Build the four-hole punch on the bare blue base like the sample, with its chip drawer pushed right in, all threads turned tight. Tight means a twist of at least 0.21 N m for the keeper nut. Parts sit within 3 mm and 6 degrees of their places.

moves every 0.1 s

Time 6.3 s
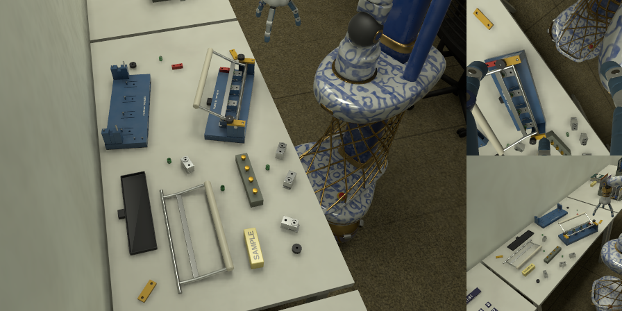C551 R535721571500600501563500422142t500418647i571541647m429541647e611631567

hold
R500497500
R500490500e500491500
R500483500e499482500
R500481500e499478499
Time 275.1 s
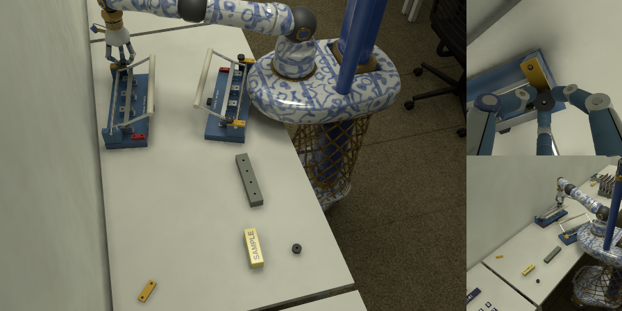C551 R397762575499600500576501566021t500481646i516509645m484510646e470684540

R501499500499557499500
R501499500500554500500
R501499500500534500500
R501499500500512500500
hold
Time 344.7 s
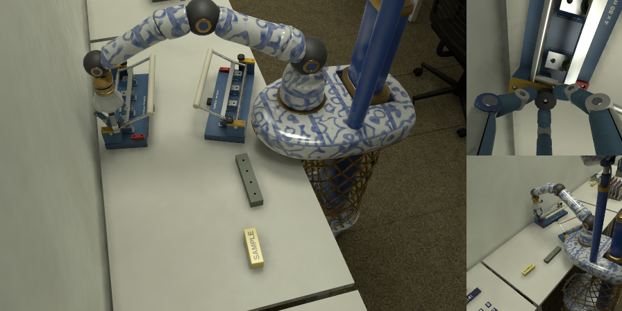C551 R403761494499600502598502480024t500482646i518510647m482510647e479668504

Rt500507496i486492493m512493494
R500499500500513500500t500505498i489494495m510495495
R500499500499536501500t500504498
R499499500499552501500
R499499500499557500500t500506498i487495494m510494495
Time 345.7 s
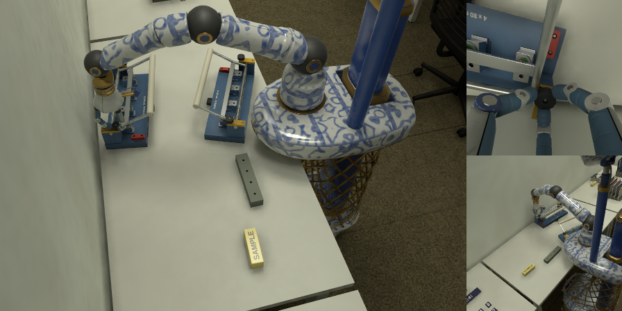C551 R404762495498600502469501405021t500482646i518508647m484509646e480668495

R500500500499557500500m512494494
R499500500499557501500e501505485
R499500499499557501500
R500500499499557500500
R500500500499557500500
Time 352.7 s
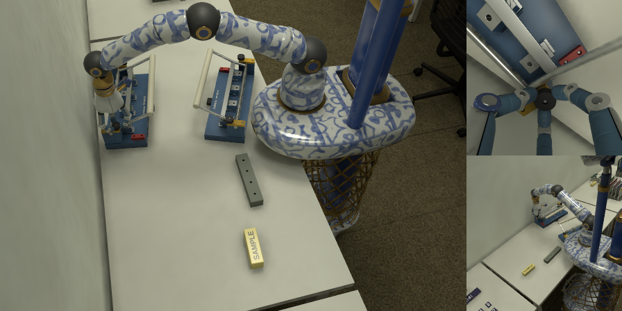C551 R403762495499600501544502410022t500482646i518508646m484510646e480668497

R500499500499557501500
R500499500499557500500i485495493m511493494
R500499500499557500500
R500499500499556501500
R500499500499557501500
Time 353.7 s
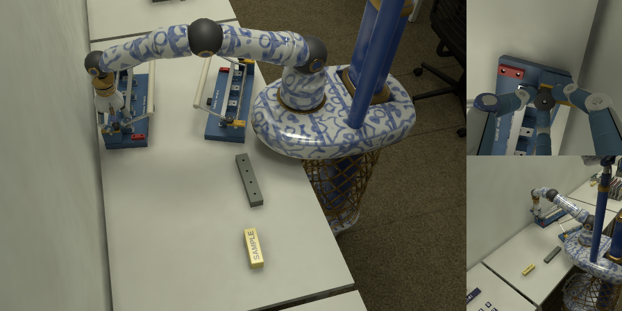C551 R404762495499600501404498527021t500482646i517509646m484508646e481672485

R499499499499557501500
R499500500499553500500
R499500500500532500500
hold
R500499500500502501500
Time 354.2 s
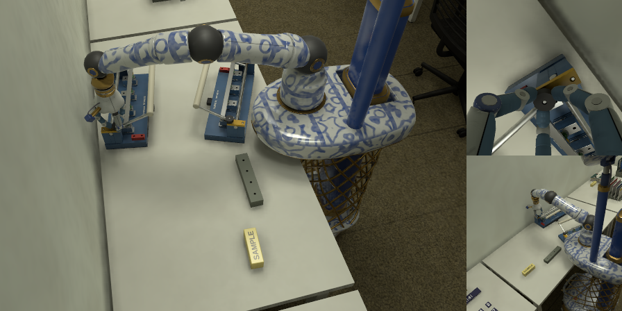C551 R404762494499600502446498584022t500482646i516509646m483508646e481674482

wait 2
Rt500507497i490496496m510496496
Rt500502499i497498499m503499499
Rt500499500i501500500m499500500
Ri501501500m499500500
Rt500498500i501501500m499501500
Rt500498500i502501500m499501500
Rt500497500i502501500m498502500
hold
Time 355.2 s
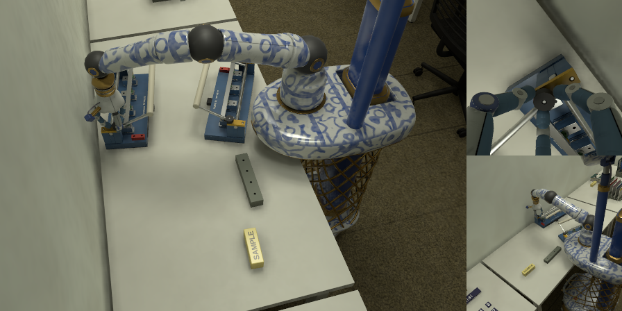C551 R404762494498600502447498585029t500478646i520511647m480510647e482674482

Ri502501500
R500500500t500498500m499501500
R500500500500496499500i501501500
R500500500501475499500i501501500m500501500
R500500501501454500500m500501500e500497505
R500500500501445500500
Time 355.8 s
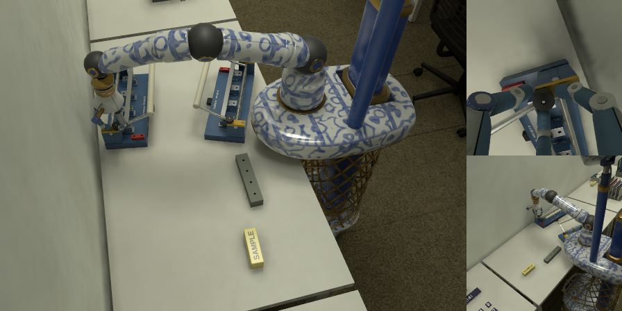C551 R404762495498600502420497560033t500475646i521512647m479512647e481673483

R500500500501443499500
R500499501501443499500
R500499500501443499500
R500500500501443499500
R500500500501443499500e499496509
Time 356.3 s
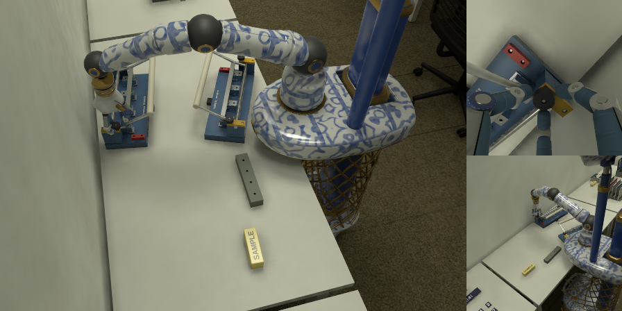C551 R404762495498600502410499457033t500475646i522512647m479512647e481671489

R500499500501442499500
R500499500501442499500
R500500500500444499500
R500500500500443499500
R500500500501443500500
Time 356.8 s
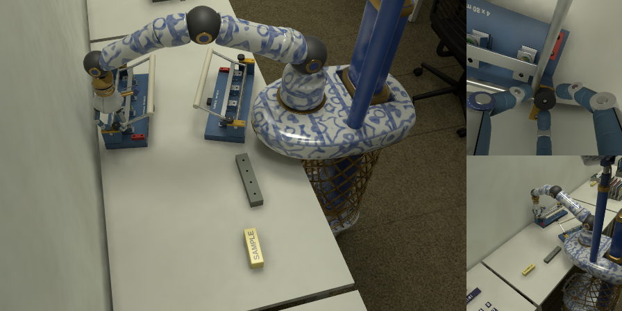C551 R404762495499600501498501400033t500475646i522512647m479512647e480669496

R500500500501443500500e500498508
R500499500501443499500
R500499500501443499500
R500500500501444500500
R501500500500447500500
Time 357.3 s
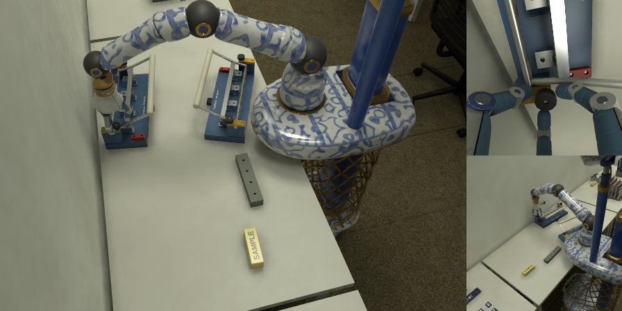C551 R403762495498600502588502453034t500475646i522512647m479512647e479668502

R501499500500468500500
R500499500500489500500
hold
hold
Rt500502501i497499500m503499500
Rt500504501i495497500m505498500
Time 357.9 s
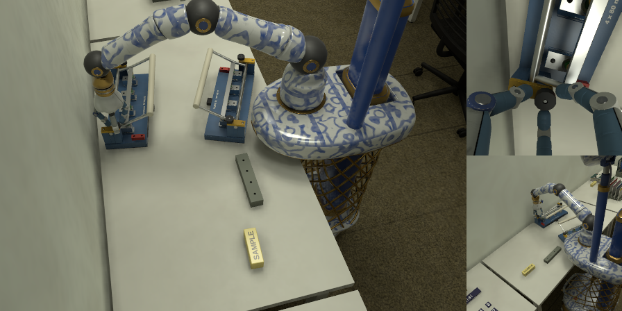C551 R403762494498600501598502480033t500475646i522512647m479512647e479668504

R500500500t500504500
Rt500506500i495497500m505497500
Rt500502499i497498499m503498499
Rt500505498i493496496m507496496
Rt500508496i488493493m512493493
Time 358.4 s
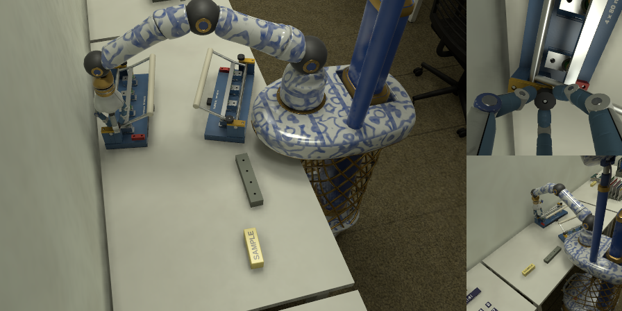C551 R404762494498600501598502480024t500481646i518510647m483510647e479668504

Rt500509495i486492492m513492492
R500499500500504500500m513493493
R500499500500524500500t500508496
R500499501500545501500
R500499501499555501500
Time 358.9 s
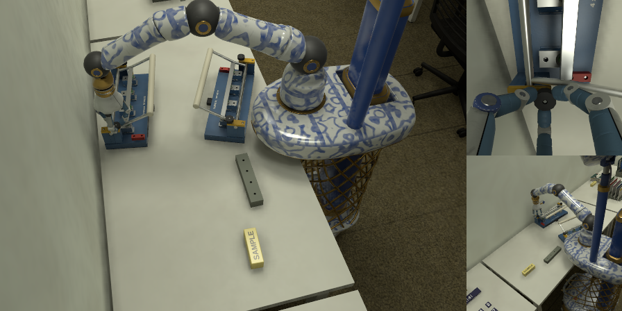C551 R404762494499600502590502455022t500482645i517509646m484510646e479668502

R500499501499557501500e501501486
R500499501499557500500
R500499500499557500500
R500499500499556501500
R500499500499557501500
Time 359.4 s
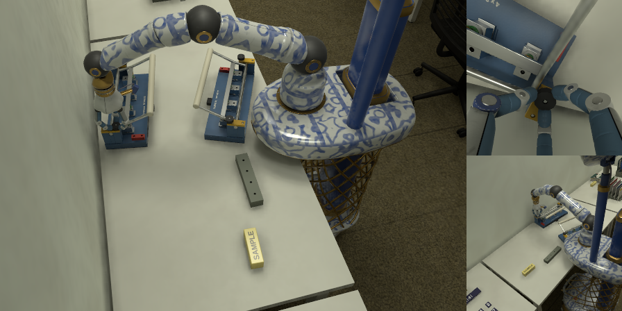C551 R403762495498600502491501400022t500482645i518509646m484510646e480669495

R500499500499557500500i486495493m511493494
R500500500499557500500e501505486
R500500500499557501500
R500499500499558501500
R500499500499557501500
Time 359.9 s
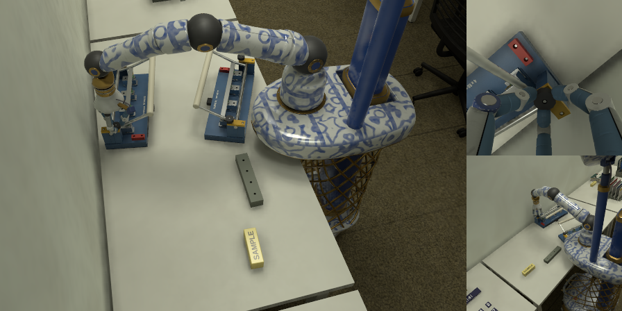C551 R404762495498600501407499463021t500482645i518509646m484509646e481671489

R500500499499557500500
R500500499499557500500
R500499499499557501500
R500499499499557501500e502507486
R499500499499553501500
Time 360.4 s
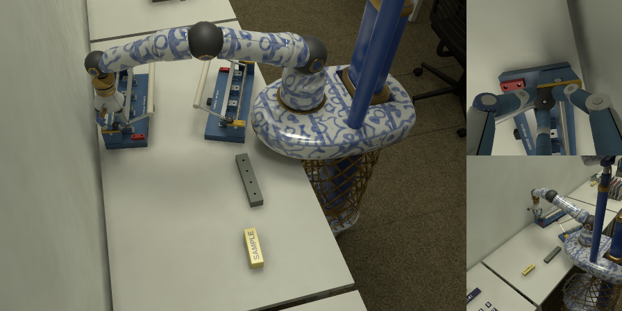C551 R404762495499600501425498566021t500482645i517509646m483509646e481674483

R499500499500532500500
R499499500500511500500i487494494m513495494
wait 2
Rt500506498i491495496m510497496
Rt500502499i497498499m504499499
Rt500499500i501500500m499500500
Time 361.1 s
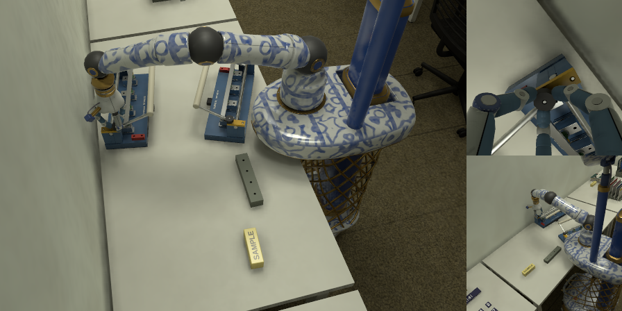C551 R404762494499600502447498585023t500481646i517510646m482509646e482675481

Rt500499500i501501500m499500500
R500500500t500498500i502501500m499501500
Ri502502499m499501499
Rt500498499m499501499
Ri501501500
R500500500500496500500
R500500501501476500500t500499501i501501501m499501501
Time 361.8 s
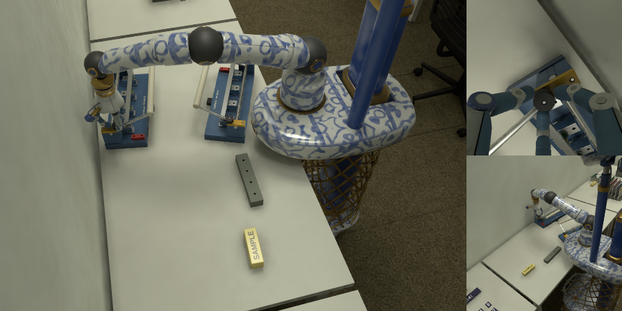C551 R404762494498600502445498583029t500478645i519512646m479510646e482675481

R500500501501454500500t500498501i502501500m499502500
R500500501501444499500t500498501i502501500m499502500
R500499500501443499500m500501500
R500499500501443499500m500501501
R500499500501444499500
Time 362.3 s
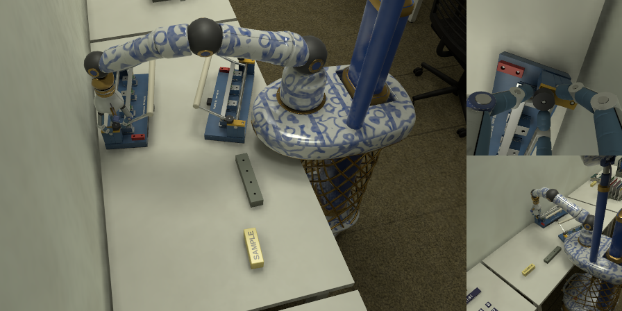C551 R404762495499600502400499498033t500476646i521513646m478512646e481671487

R500500500501444499500
R500500500501443499500e499497509
R500499500500443499500
R500499500500443500500
R500500500501444500500
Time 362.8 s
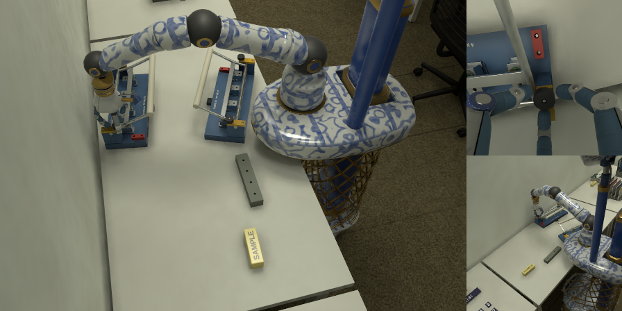C551 R403762495498600501456500410034t500476646i522513646m479513647e480669493

R500500500501444499500
R500500500501443499500e499499509
R500500501501443500500
R500499500501444500500
R500499500501443499500
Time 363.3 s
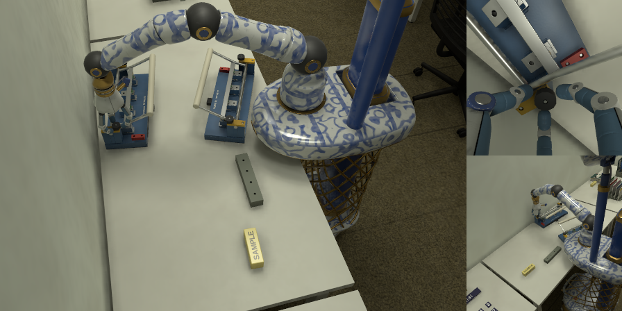C551 R403762495498600502551502414034t500476646i522513646m479513647e480668499

R500500500501443499500
R500500500501448500500
R500499500500468500500
R501499500500489500500
hold
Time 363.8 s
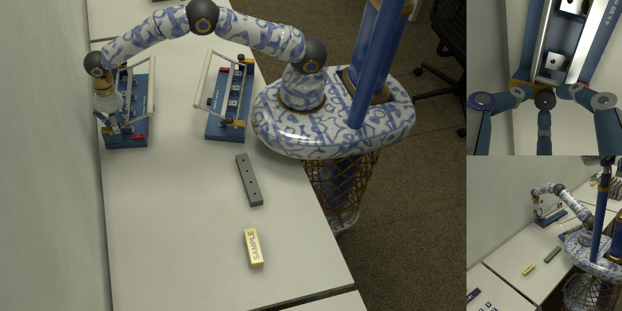C551 R403762495498600502598502480034t500476646i522513646m479513647e479668504

hold
Rt500502501i499499501m503498500
Rt500504501i497498501m505497500
Rt500504500
R500500500t500506500i495497500m505497500
Rt500506500i495497500m501499500
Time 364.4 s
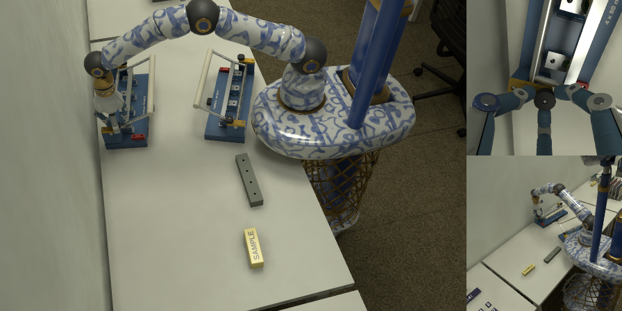C551 R404762494498600502598502480026t500480647i519511647m482510647e479668504

Rt500505500i495497499m500500499
Rt500504498i494496497m508495496
Rt500510494i485491492m517490491
R500500500500504500500t500513492i482489489m521488489
R500500500499524500500t500513493m519489490
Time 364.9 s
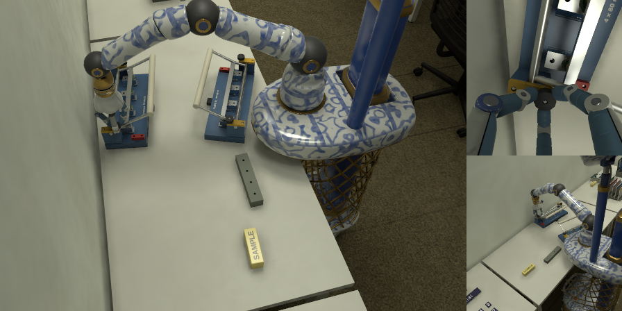C551 R404762494498600502596502472021t500483646i517509647m484509646e479668504

R500500501499544500500m518490490e501501488
R500499501499552501500t500514493i481490489m519490489
R500499500500554501500t500515492i479489487m521488487
R500500500499555500500t500517491i476488485m523487486
R500500500499555500500t500518491i475488485m524486485
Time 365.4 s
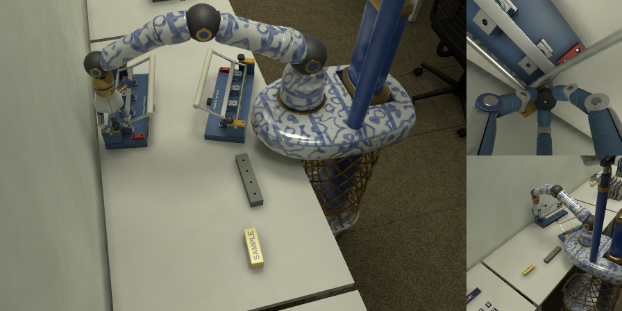C551 R403762495499600501528502404020t500483646i517509646m485509646e480669498

R500499500499555501500
R500499500499555501500
R500499500499555500500
R500500500499555500500
R500500500499555501500e501504486
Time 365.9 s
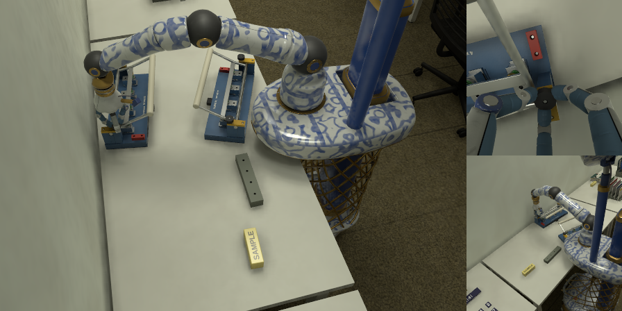C551 R404762495499600501438500422020t500483646i517509646m485509646e480670492

R500499499500555501500
R500499499500554500500
R500500499499550501500i474490485m522486486
R500500499499532501500
Ri472492484m519484486
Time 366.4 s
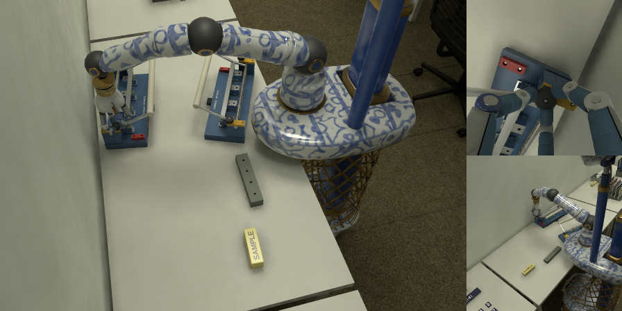C551 R404762495499600502400499501020t500482646i519506647m487511646e481672487

hold
Ri471494484m518483487
R499499498500503500500
R499499498500516500500
R499500498500529501500
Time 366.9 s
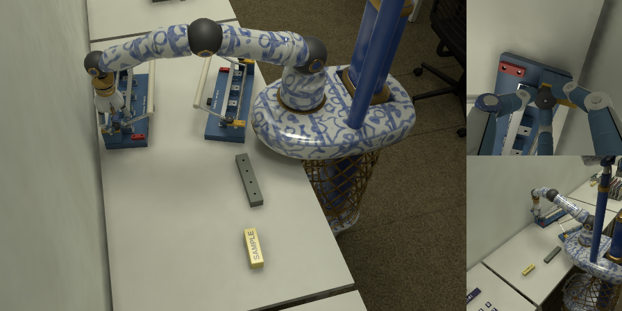C551 R404762495499600502402499518020t500482646i519507647m487510646e481672486

R499500498499535501500i470494484m518483487
R499500498499534501500
R498500499500522501500t501519490i470496484m518481486
Rt501518490i473499485m519478484
Rt501518490i473501486m519477484
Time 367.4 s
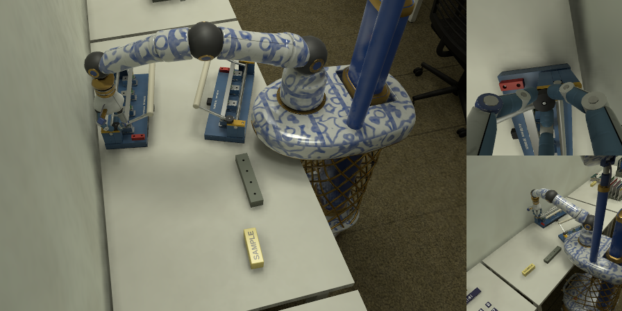C551 R404762494498600502416497554019t500483646i516504645m486513647e481673484

hold
R500499501500504500500t501518490i472502486m518476484
R500499501499523500500
R500500501499540500500t501518491i471504486m518474484e500507492
R500500502499530500500t501518491m517472484
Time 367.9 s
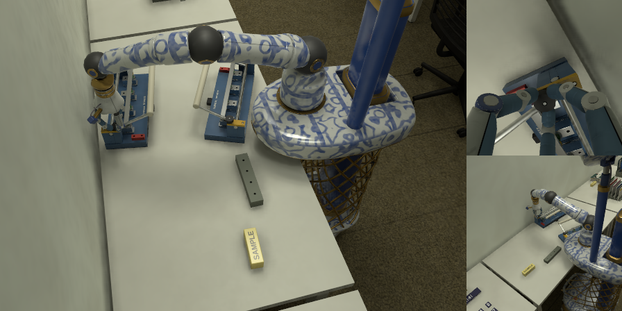C551 R404762494499600502441498580020t500483646i516503645m487515647e481674482

R500499502500511500500t501517491i471506486m515470484
Rt501517490m515468483
Rt501518490
Rt501514493i478502490m514476487
Rt500505498i493500497m505493497
Rt500499500i500501500m499500500
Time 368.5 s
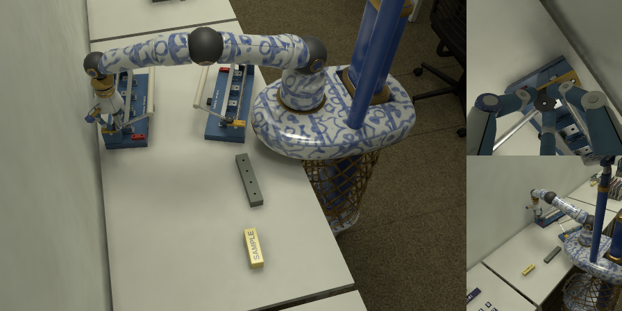C551 R404762494499600502444498583021t500482646i518502645m487515647e481675481

Rt500499500i501502500m498501500
Rt500499500i500503500m497500500
Rt500499500i500503500m497501500
Rt500495500i503506500m494502500
Rt500493500i504507500m494499500
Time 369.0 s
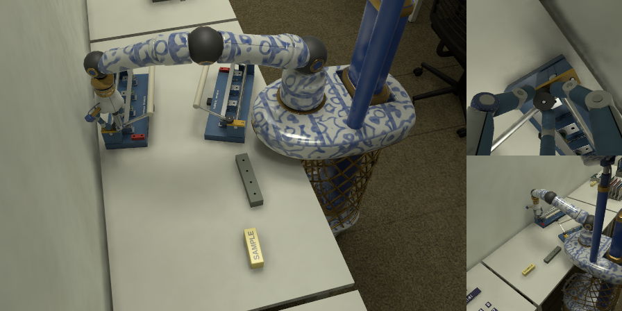C551 R404762495499600502445498583030t500477646i521506646m482517647e481675481

Ri503509500m495498500
Rt500498500i501505501m497497500
R500499500
R500492500
R500484500m499499500
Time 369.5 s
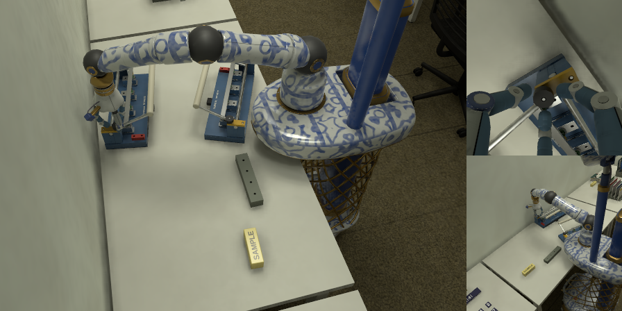C551 R404760494499600502445498583036t500474646i523512647m478514647e482674482

R500480500
R500481500i500501500
R500489500
R500496500
hold
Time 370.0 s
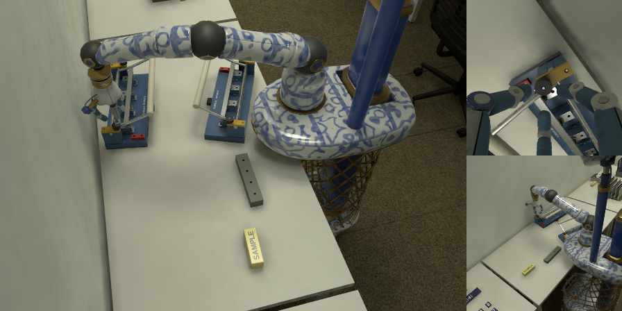C551 R404753494499600502445498583036t500474646i523513647m477513647e483671482

hold
R504485500t500497500i502501500m497501500
R510472501t500492500i507504500m493504500
R519471502t500486500i512507500m488507500
R526477503500500500500t500483500i515509500m485509500
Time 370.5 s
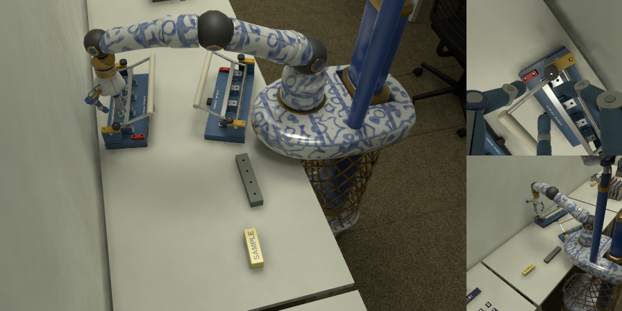C551 R410743495498600502445498583056t500463647i531518647m469518647e488663481

R531481503t500482500i516509500m484509500
R535484504t500487500i512507500m488507500
R537485504
R535486504e528475496
R522492503e517487497
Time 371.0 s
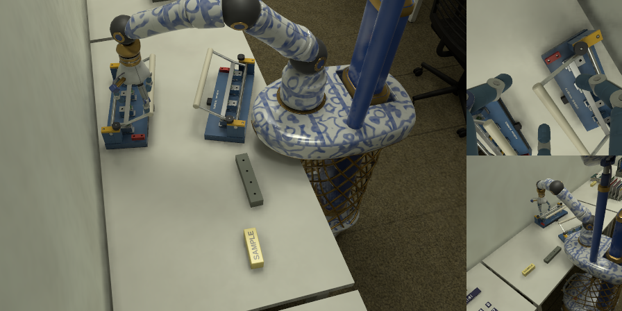C551 R428735497498600501445497583087t500448647i545526647m455526647e504646479

hold
hold
hold
hold
hold
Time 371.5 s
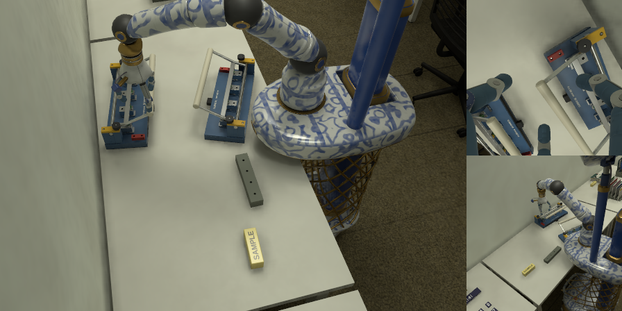C551 R429735497498600502445498583088t500448647i545526647m455526647e505645479

hold
hold
hold
hold
hold
